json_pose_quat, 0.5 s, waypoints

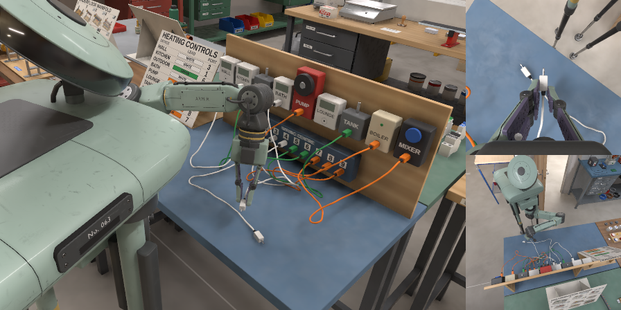R 483 -169 950, -24 -7 -97, -27 96 0, 14. Base. Camera -258 -466 1558, 78 35 -52, 44 -90 5
{"arm": {"position": [0.483, -0.169, 0.950], "rotation": [0.125, 0.136, -0.983, 0.016], "gripper": 0.014}, "base": [0.000, 0.000, 0.000]}

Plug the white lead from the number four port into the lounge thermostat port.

{"arm": {"position": [0.536, -0.187, 1.020], "rotation": [0.113, 0.487, -0.863, 0.066], "gripper": 0.000}}
